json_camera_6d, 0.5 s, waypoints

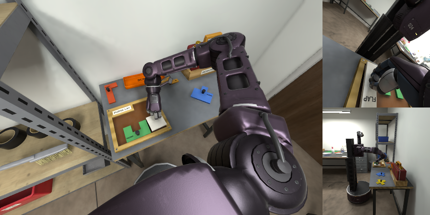R -18 36 540, -1 62 78, 7 78 -62, 7, tips 12 28 103, 20 49 105, 5 46 104, -8 36 47, -18 35 43. Base. Head -27 56. Camera 517, 0 -56 -83
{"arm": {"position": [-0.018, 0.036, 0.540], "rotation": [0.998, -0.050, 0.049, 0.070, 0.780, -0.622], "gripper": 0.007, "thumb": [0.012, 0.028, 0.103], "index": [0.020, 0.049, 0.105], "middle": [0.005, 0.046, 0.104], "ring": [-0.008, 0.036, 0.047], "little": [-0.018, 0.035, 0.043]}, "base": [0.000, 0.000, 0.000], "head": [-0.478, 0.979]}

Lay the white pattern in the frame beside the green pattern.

{"arm": {"position": [-0.020, 0.040, 0.549], "rotation": [1.000, -0.010, 0.022, 0.021, 0.806, -0.591], "gripper": 0.000, "thumb": [0.016, 0.039, 0.100], "index": [0.018, 0.039, 0.102], "middle": [0.005, 0.044, 0.103], "ring": [-0.008, 0.036, 0.047], "little": [-0.018, 0.035, 0.043]}, "base": [0.000, 0.000, 0.000], "head": [-0.478, 0.979]}
